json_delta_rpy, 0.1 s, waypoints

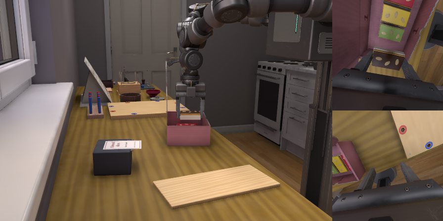R 477 -270 945, 0 0 -100, -10 -99 0, 70. L 524 70 914, 0 0 -100, -99 10 0, 77. Camera 741 1196 1206, -11 -97 -23, -99 11 0

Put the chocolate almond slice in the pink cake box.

{"right": {"position": {"x": 6.0, "y": 14.3, "z": 20.1}, "rotation": {"roll": 0.0, "pitch": 0.0, "yaw": 10.8}}, "left": {"position": {"x": 0.5, "y": 0.3, "z": -55.4}, "rotation": {"roll": -0.2, "pitch": 0.0, "yaw": 0.6}, "grip": 0.69}}
